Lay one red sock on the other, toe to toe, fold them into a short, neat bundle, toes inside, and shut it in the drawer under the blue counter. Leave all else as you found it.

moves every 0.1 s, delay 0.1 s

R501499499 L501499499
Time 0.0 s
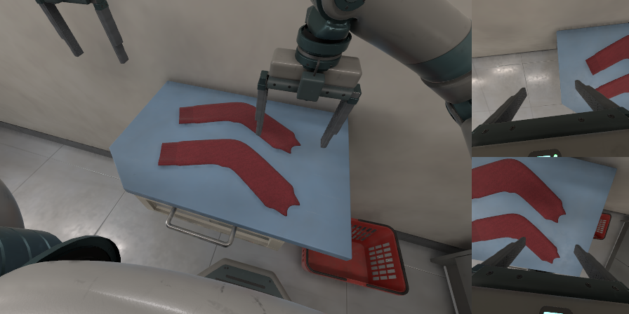C554 R531578326500600500597500475128e608546320 L411565385500600500597500475128e365533324

B496501500
B487502499
L500498497 B473503498
B460505498
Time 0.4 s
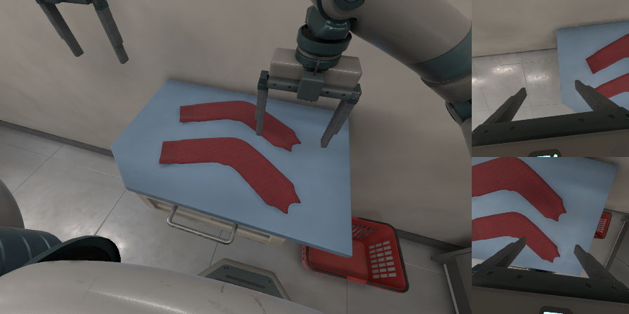C554 R531579326500600499597500475128e608546320 L411565385500600499597500475128e365533323

B449507497
B442508497
B438509497
B437509496
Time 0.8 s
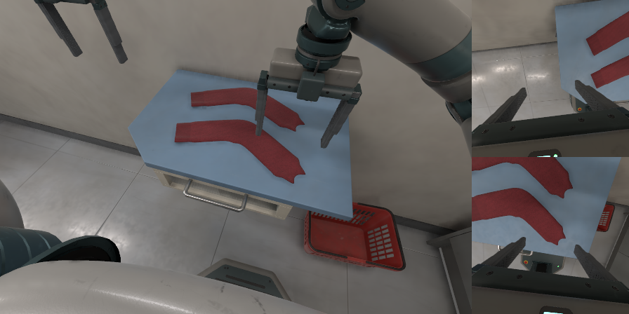C554 R531578326500600500597500475128e609546323 L411565385500600500597500475128e366533326

B439508496
R501500499 B445507497
B453506498
B464505498
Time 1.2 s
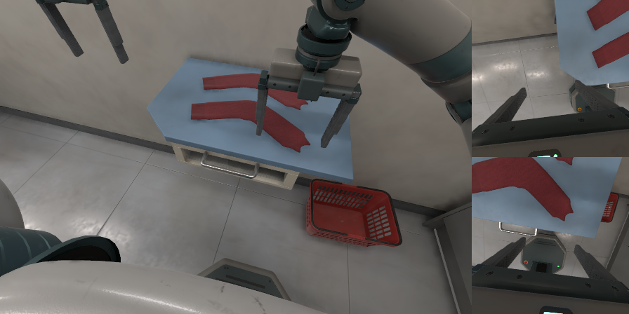C554 R531578327500600500597500475128e609546323 L412564385500600500597500475128e366534327

B477503499
B490501499
hold
hold
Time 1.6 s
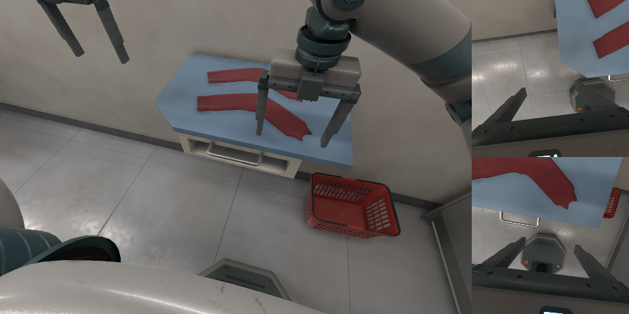C554 R532578327500600500597500475128e608547320 L412565386500600500597500475128e366534325

L500498498
hold
hold
hold
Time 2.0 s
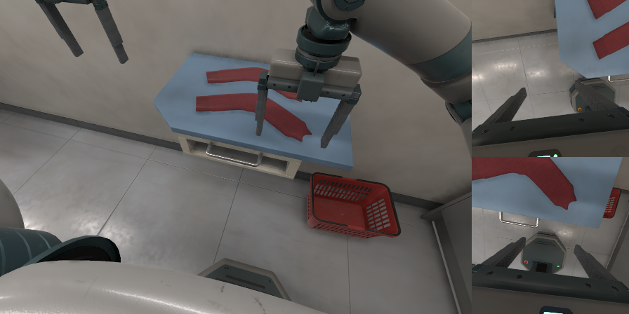C554 R531578326500600500597500475128e608546320 L411565385500600500597500475128e365533324

hold
R503502508500502500460e505494497 L510503504500498500460e506497506
R506504519500505500460e510486495 L519507510500497500460e510492509
R510507534500509500460e516475491 L533513518500494500460e520487519
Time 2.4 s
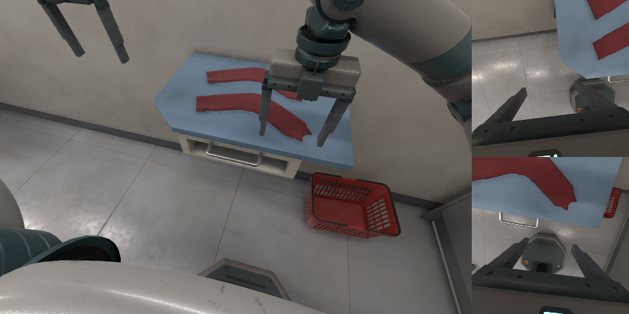C554 R532579328500600500597500474098e608546320 L413565386500600500597500476110e366533324

R514509546500511500460e516467490 L543518524500493500460e527489525
R516511553501513500460e512461490 L550521528500492500460
R516512556501513501482e506462492 L552522529501491500475
R516511556502513501500e500478497 L552522530501491500500
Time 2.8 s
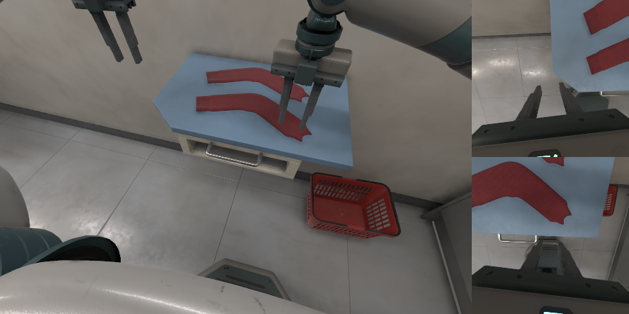C554 R536583344501600499592499462032e613535317 L427572395500600499599500485033e373530331

R517511556502513501500e495494502 L552523529501491500500
R516511556502514500500e490504506 L552523530501491500500
R517512556501514500500e485507509 L552523530501491500500
R516512556501514500500 L552522529501491500500
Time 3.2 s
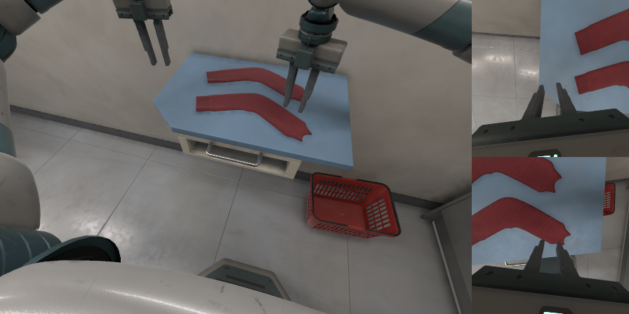C554 R541587363500600499585500447032e612530316 L445580405500600499600500496032e388531342

R515512556501513500500 L552522529501491500500
R515512555501513500500 L552522529501491500500
R515513555502513500500 L551523529501491500500
R515515552502511500500 L548523527501492500500
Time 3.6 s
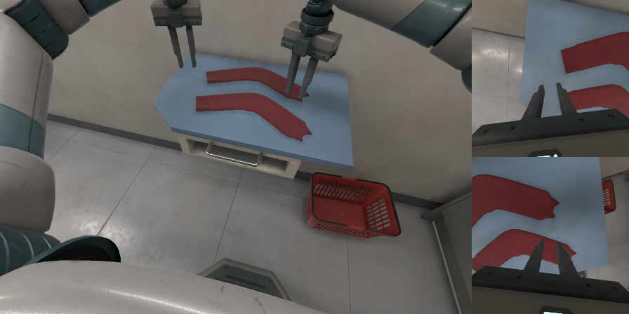C554 R546591383500600498575499434032e604533320 L463588416500600499600500507032e405533352

R513517547502509499500 L544524525502494500500
R511521540 L538524521e550510513
R509523533501503499500 L532524518
R507520524 L523519513
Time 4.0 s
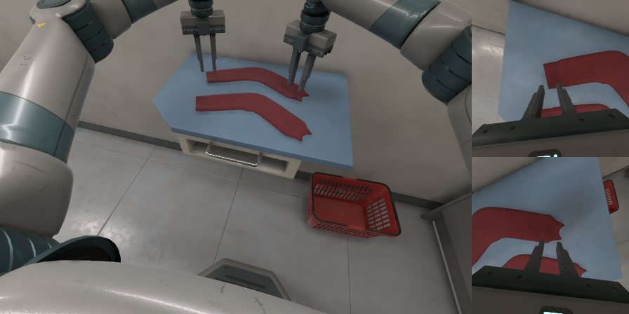C554 R551597399500600499569499427032e593536324 L477598425499600499599501513032e424537357

R504514515 L516514508
R502507507 L508507503
hold
R500500500
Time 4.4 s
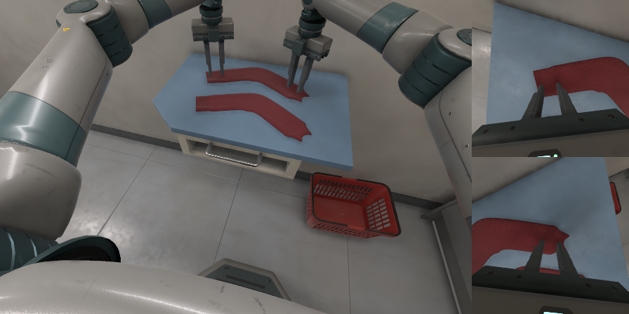C554 R552602405500600499568499427032e586539327 L482603428499600500599501513032e432540359

hold
hold
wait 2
R500498497 L501497498
hold
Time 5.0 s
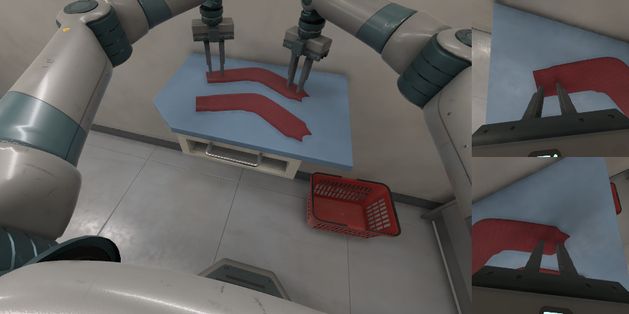C554 R552603405500600500568500427032e586540327 L483603428500600500599500513032e432540359

L501497498
hold
hold
L500499498
R501500498501500501500 L499500497500499500500
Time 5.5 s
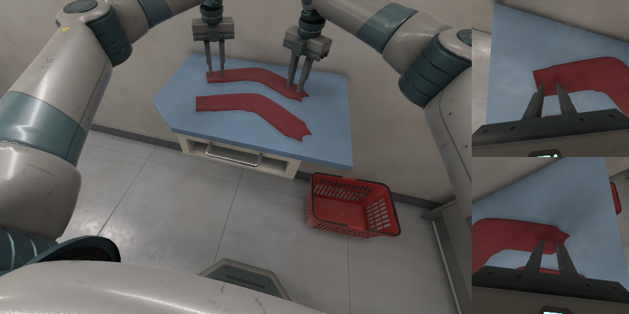C554 R552602405500600500568500427032e586540327 L483602428500600500599500513032e432540359

R501501498 L498501496
R501502498 L498502496
R501503498 L498502496
R501504498 L499504497
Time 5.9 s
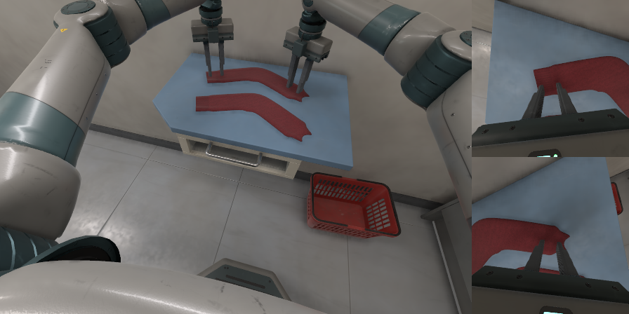C554 R552603405500600501568501427032e588540326 L482603427500600500599500514032e431540359

R501505498 L499505498
R500506498 L500506499
R500506498 L500506499
R500506498 L500506499
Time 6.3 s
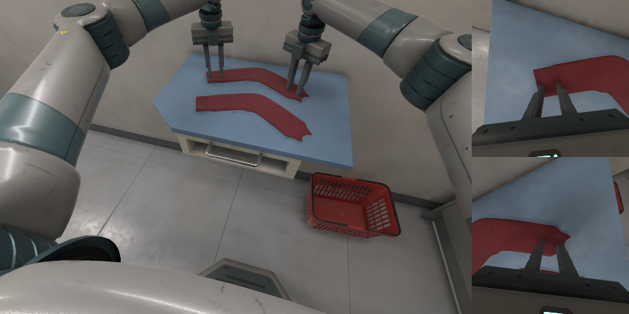C554 R552605405500600501568501427032e588541326 L482605427500600500599500514032e430541359

R501506499 L500505498
R501506499 L500505498
R501506499e494502502 L500505498e504503501
R501499498e495502501 L500499499e504502501
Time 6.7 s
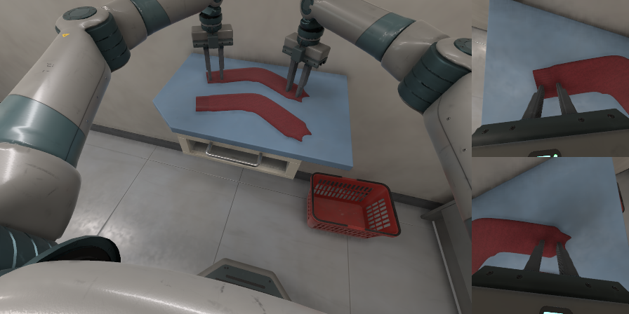C554 R552607405499600501568501427032e588543327 L482607427500600500599500514032e430542359

L500498499
hold
R500499499
hold
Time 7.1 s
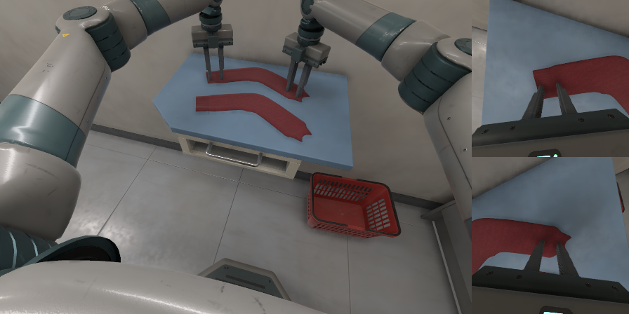C554 R552607405499600500568501427032e588543326 L482607427500600500599500514032e430542359

hold
R500502499 L501502499
R501504499 L501504499
hold
R500504499
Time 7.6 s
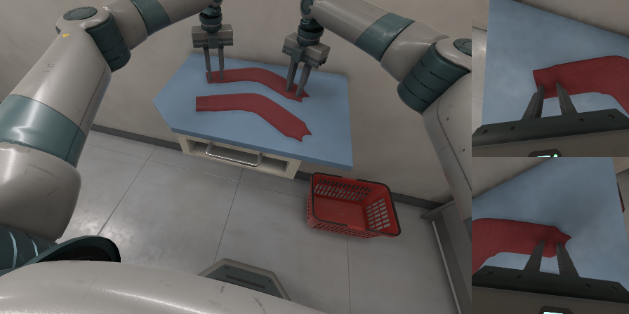C554 R552607405500600501568501427032e588543327 L482607427500600500599500514032e430543359

hold
hold
R498504501500500500490 L504503499499500499490
R495504504500500500490 L508503500499500499490
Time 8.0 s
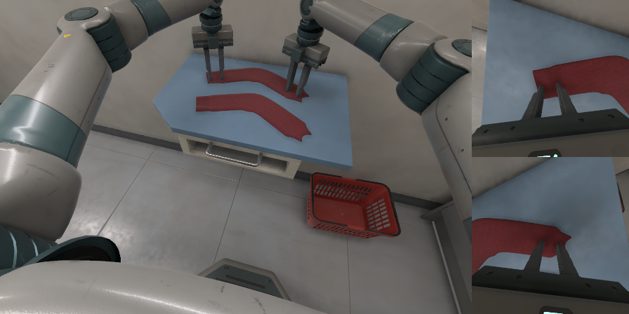C554 R552607405500600501568501427031e588543327 L482607428500600500599500514029e431543359

R494504506500500500490 L510503500500500500490
R493504506500500500490 L510503500500500500490
R496504504500500500494 L507503499500500500494
R497504501500500500494 L505503499500500500494
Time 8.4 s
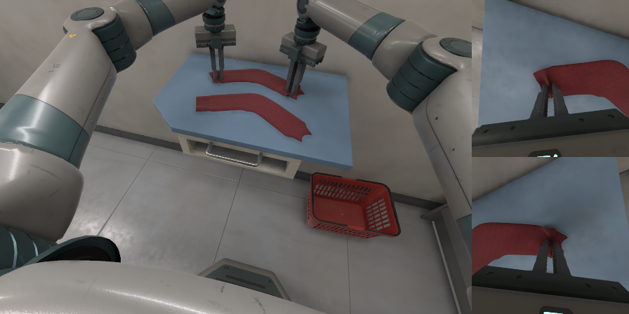C554 R550607407500600500568500427004e583543328 L485607428500600500599500514005e433543360

R499504500
L502503499
hold
R500503499 L501502499500501500490
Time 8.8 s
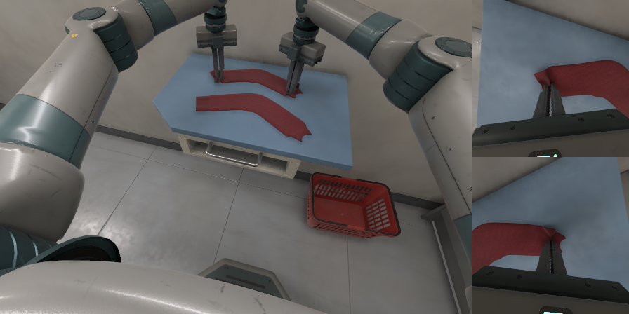C554 R550607408500600500568500427003e582543329 L485607428500600500599500515005e434543360

R500496498 L501496498
R499487496 L500487496
R499473491 L499472491
R498459483500500501495 L498458484
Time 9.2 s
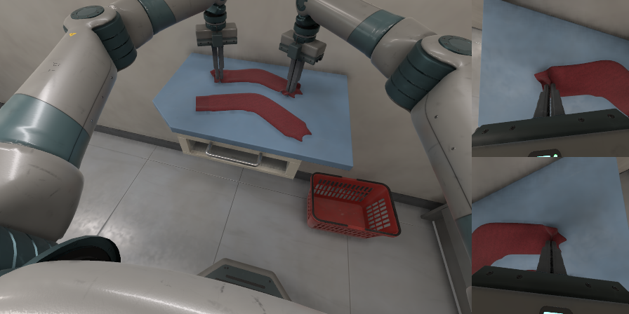C554 R550605407500600500568500427003e582542327 L485605427500600500599500514004e434542359

R497453473 L497452474
R496456464e529478490 L496456466e476479494
R494469453500501500500e536484487 L494469458499502500500e469486493
R492482445499502500500e539491485 L492481452499503500500e466492492
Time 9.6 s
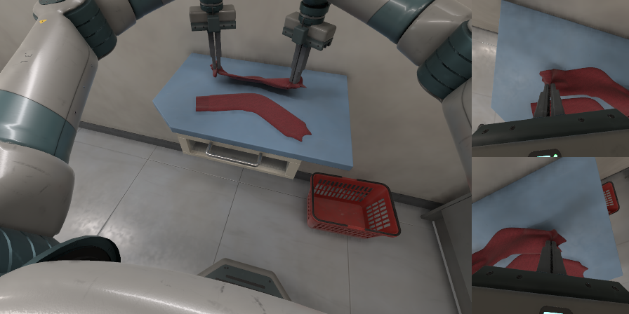C554 R548590398500600501568501427002e591535325 L484590419500600501599500514004e426535358

R491493439499503500500 L491493448498504500500e463500490
R491500438498503501500 L491500448498504500500
R492509442498503501500 L492510451498504500500
R493519449 L494519455
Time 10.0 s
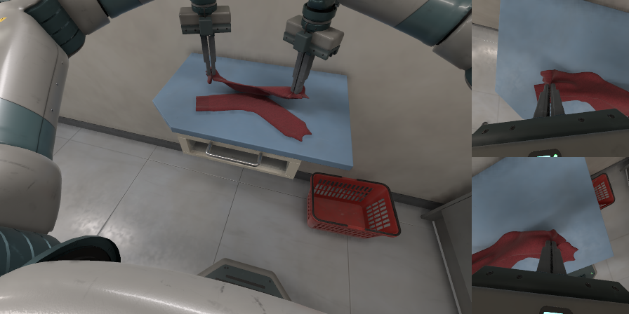C554 R545588378500600502566501424002e605532320 L481588402500600501600500509004e413533354

R494530459 L495529462
R495536467 L496535469
R496537478 L498536479
R498533488 L499532488
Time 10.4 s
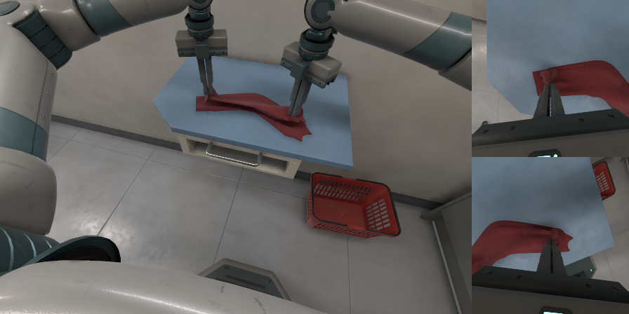C554 R543598364500600500565501424002e613538317 L479598389500600500600500508004e404538352

R500524496 L501524496
R501516499 L501517499
R501508500
hold
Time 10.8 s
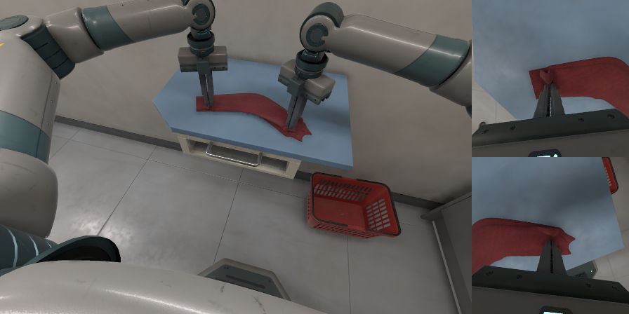C554 R543606363499600500565500424002e614544316 L479606388500600499600500508004e402544351

hold
hold
R500501500500500500540 L500501499500501500540
R500501500500501500540 L500501499500501500540
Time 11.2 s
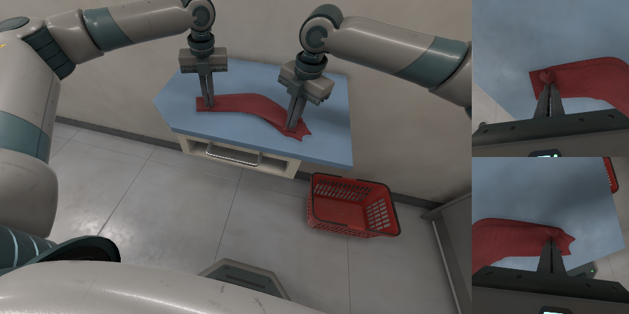C554 R543606363499600500565500424007e614545316 L479606388500600500600500508009e402544351

R500501499500500500528 L501500499500500500522
Re499499501
hold
hold
